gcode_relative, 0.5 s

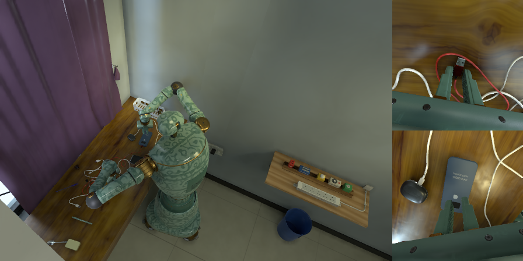R 445 -57 352, 1 -1 -100, -58 -81 0, 16. L 316 341 267, 0 0 -100, -18 98 0, 18. Base. Camera -570 743 2120, 35 -50 -80, -71 -69 12

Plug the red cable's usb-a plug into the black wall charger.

T2 G91 G1 X-0.6 Y0.4 Z0.0 A0.0 B0.0 C0.0 S11.5
